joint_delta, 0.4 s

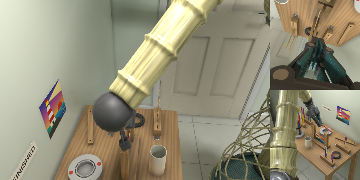R joints 125 -15 6 77 -25 -77 145, 799 -128 207, -30 -57 -77, 89 -46 0, 0. Torso joints 644. Base. Camera 952 330 691, -30 -74 -60, -93 38 0

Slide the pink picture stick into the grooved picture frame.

R457506521480449467541499 T499 B500500500
